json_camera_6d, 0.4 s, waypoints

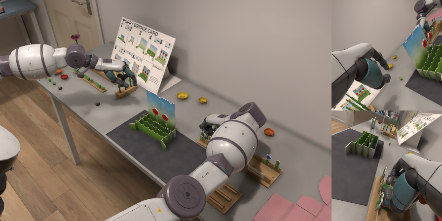R 184 127 1268, -19 76 62, -57 -60 56, 3, tips 24 40 132, 27 72 135, 9 54 86. L -180 -116 1359, 40 66 64, -90 41 14, 0, tips 24 -59 149, 30 -96 155, 8 -54 93. Base. Camera 922, -4 -77 -64
{"right": {"position": [0.184, 0.127, 1.268], "rotation": [-0.795, 0.248, -0.553, -0.575, -0.598, 0.559], "gripper": 0.003, "thumb": [0.024, 0.040, 0.132], "index": [0.027, 0.072, 0.135], "middle": [0.009, 0.054, 0.086]}, "left": {"position": [-0.180, -0.116, 1.359], "rotation": [0.172, 0.626, -0.760, -0.901, 0.412, 0.135], "gripper": 0.000, "thumb": [0.024, -0.059, 0.149], "index": [0.030, -0.096, 0.155], "middle": [0.008, -0.054, 0.093]}, "base": [0.000, 0.000, 0.000]}

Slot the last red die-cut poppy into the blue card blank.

{"right": {"position": [0.188, 0.121, 1.271], "rotation": [-0.795, 0.247, -0.554, -0.575, -0.599, 0.558], "gripper": 0.001, "thumb": [0.024, 0.043, 0.131], "index": [0.028, 0.068, 0.133], "middle": [0.009, 0.054, 0.080]}, "left": {"position": [-0.180, -0.116, 1.360], "rotation": [0.174, 0.624, -0.762, -0.900, 0.414, 0.134], "gripper": 0.000, "thumb": [0.024, -0.060, 0.149], "index": [0.030, -0.095, 0.155], "middle": [0.008, -0.054, 0.093]}, "base": [0.000, 0.000, 0.000]}
